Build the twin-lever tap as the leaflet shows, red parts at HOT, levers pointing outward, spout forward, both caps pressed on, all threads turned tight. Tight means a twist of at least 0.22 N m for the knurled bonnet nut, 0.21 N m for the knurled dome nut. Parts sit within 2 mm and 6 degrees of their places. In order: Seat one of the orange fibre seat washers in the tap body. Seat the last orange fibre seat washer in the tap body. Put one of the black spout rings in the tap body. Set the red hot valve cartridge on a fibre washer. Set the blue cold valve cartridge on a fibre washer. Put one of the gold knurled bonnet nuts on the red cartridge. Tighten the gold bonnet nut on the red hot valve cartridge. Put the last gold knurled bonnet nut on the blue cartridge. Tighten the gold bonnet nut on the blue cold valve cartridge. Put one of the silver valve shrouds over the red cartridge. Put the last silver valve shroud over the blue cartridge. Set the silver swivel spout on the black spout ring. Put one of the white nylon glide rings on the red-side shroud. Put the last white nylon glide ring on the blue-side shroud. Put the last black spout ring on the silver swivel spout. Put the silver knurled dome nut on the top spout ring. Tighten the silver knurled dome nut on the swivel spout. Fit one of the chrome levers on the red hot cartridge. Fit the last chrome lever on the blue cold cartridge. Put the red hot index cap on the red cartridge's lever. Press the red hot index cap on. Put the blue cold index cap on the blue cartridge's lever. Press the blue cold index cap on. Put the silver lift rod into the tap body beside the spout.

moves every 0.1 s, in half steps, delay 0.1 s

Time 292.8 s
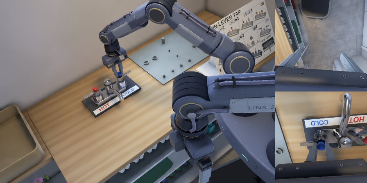C545 R446718495500600500420500440021e504616463 L512649332500600500536500407110e590587324

hold
R501500499
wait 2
R503498500500500500510
R503498500500500500507
hold
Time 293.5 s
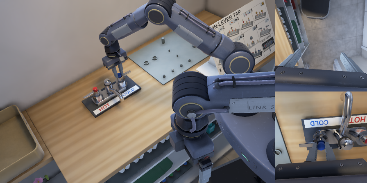C545 R446718495500600500420500440021e504617463 L512650332500600500536500407110e590587324

hold
R503494497
R503488497
R503482500
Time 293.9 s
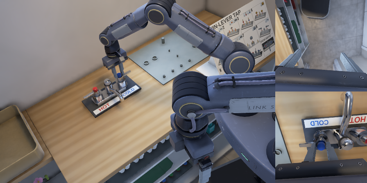C545 R446718494500600500420500440028e504617463 L512650332500600500536500407110e590587324

R503478500
R503482500
R501490499
hold
